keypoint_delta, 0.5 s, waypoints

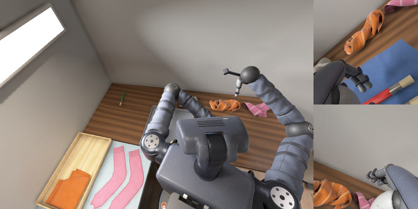R 379 699 617, 0 100 0, 47 0 88, 96, tips 15 -12 123, 21 106 124, 4 106 125, -13 107 122, -28 104 102. L 262 927 484, 0 100 1, -26 1 -97, 25, tips 15 -27 124, 23 -67 125, 7 -67 125, -10 -40 66, -21 -39 60. Base. Camera 972, -11 78 61, 99 14 0

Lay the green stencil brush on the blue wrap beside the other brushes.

R500500500 L462462528502500499496500500t500500500i500500500m500500500r500500500l500500500 B500500500
